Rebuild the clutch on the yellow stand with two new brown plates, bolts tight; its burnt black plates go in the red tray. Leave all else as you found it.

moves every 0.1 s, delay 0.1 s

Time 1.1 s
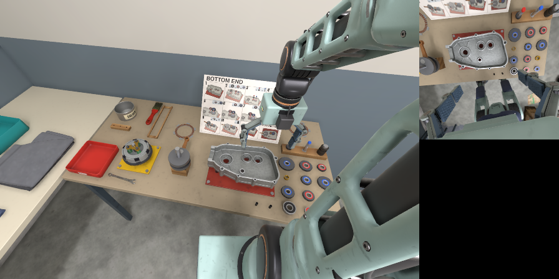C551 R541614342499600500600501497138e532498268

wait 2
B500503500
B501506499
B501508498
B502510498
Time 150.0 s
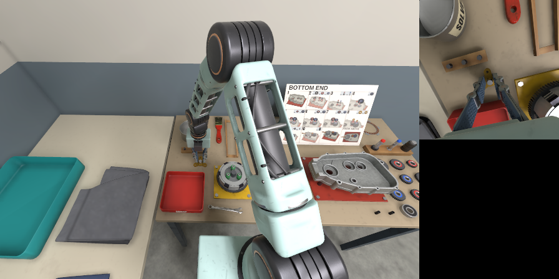C551 R485680373499600500600501496023e509535332

R503467498500500500540
R507460495500500500540
R516462487499500500540
R527469480499500500540
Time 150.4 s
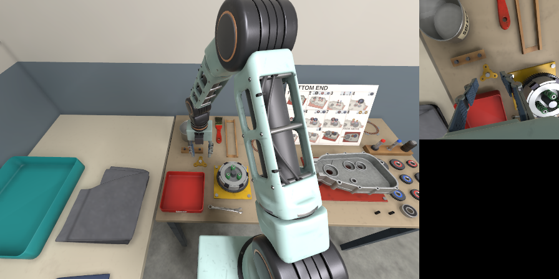C551 R488664371499600501600501496069e512526325

R534481475499500500540
R538490472499500500540
R540496471499499500533
R539500471
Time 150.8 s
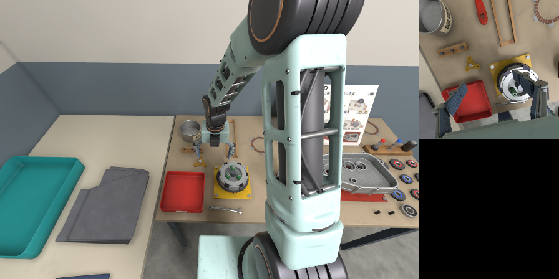C551 R503657360499600500600501496126e522515315

R539505471
R535510473
R525514481
R513515490
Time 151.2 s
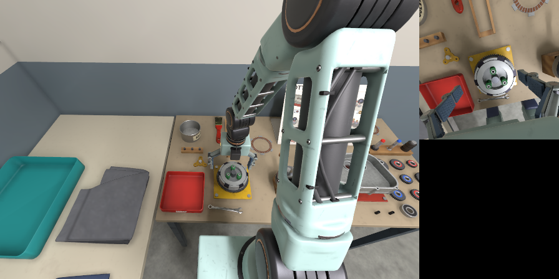C551 R518660348498600500600502497138e529511310

R506510496
hold
R500500500
hold
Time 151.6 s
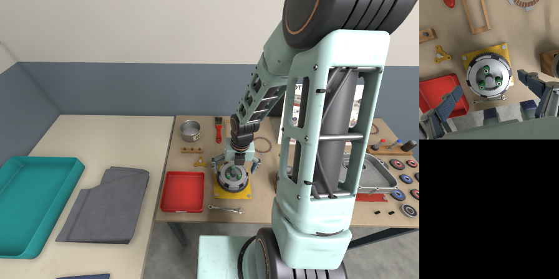C551 R521663346499600500600501497138e531513312

hold
hold
hold
R500505500
R500511500
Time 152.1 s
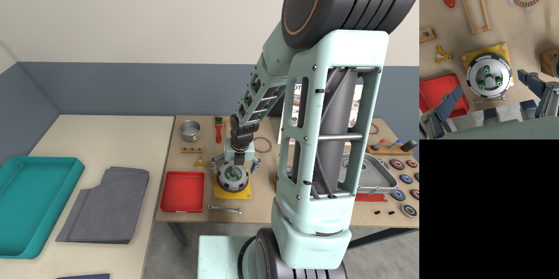C551 R521663346499600500600501497138e530513312

R500514500
R500513500
R501507500
hold
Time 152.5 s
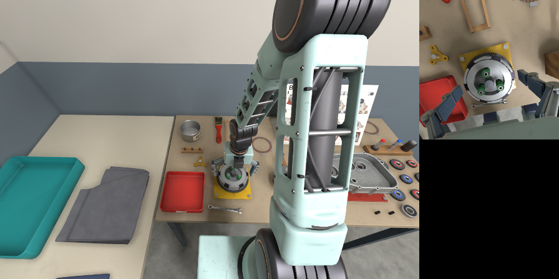C551 R521669346499600499600501497138e530516316

R500500500
hold
R500500500500500500483
hold
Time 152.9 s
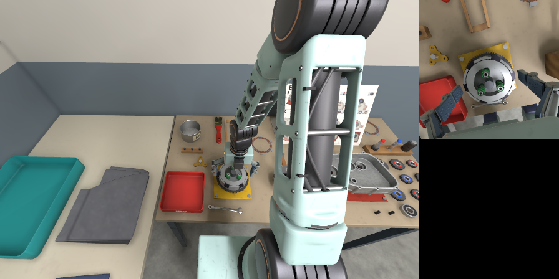C551 R521669346499600499600501497135e529516317

hold
hold
hold
R500500500500500500492
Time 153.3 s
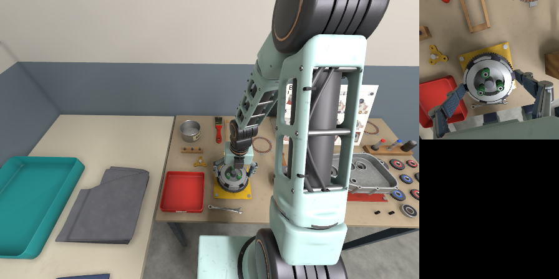C551 R521669346499600499600501497126e530516317

hold
hold
R500493500
R500485500
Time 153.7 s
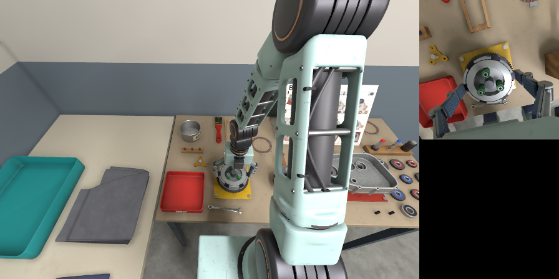C551 R521669346499600499600501497126e530516317

R500478500
R500474501
R500471506
R501471513
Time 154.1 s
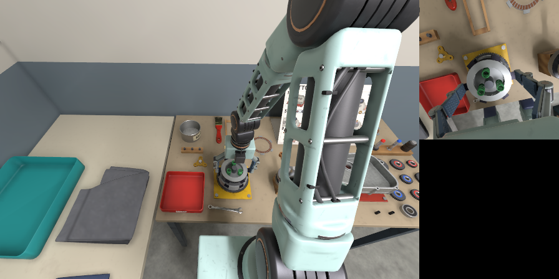C551 R521659346499600500600501497126e531511309

R502478522
R502486531
R503495535
R503500535e505512520
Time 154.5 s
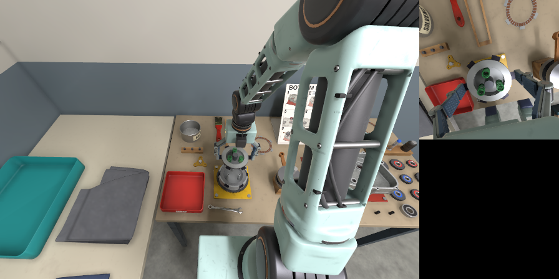C551 R522650357499600499600501497126e533509306

R503504535e505514521
R503505535e503516522
R502507533e502516521
R502508532e502517521
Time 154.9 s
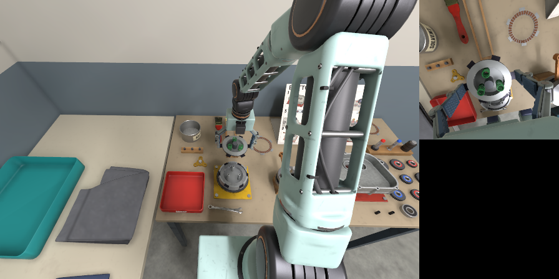C551 R523652373499600499600501497126e535515315

R502510527e501516519
R502511521501500499500e500515516
R501511517e500513513
R500511514e500512511
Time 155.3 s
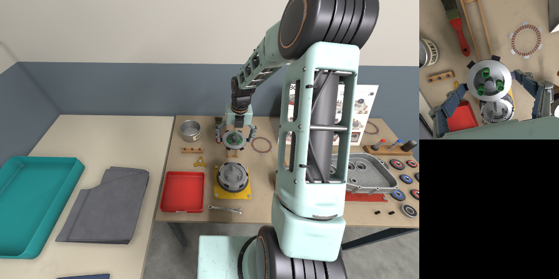C551 R524658384500600499600500497126e535524325

R501511511e500511510
R501511509e500510510
R501511508e500509509
R501512507e499509508
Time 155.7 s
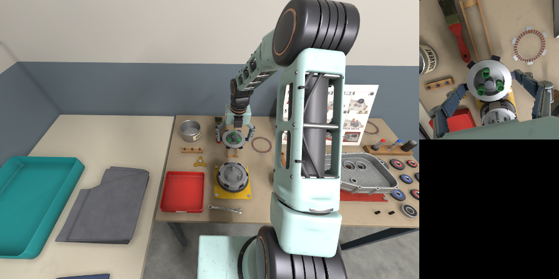C551 R524663389500600499600500497126e535529330

R500512505
R500511504
R500511504
R500511503
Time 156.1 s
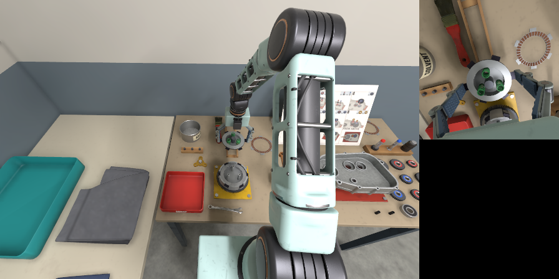C551 R524668391500600499600500497126e535532332

R500511503
R501511502
R501512502
R500512501
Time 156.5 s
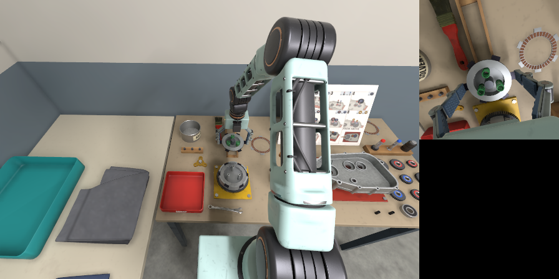C551 R524673392500600499600500497126e535536335

R500511501
R500511501
R500511500
R500510500
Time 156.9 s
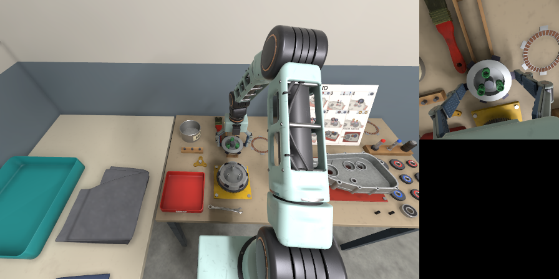C551 R524679392499600499600501497126e534540338

R500510500
R500509500
R500506500
hold
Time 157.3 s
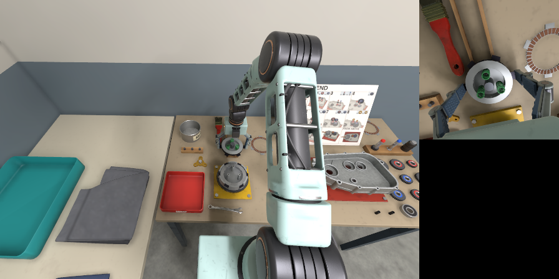C551 R524683392499600500600500497126e534543340

hold
R499500499500500500512
hold
hold
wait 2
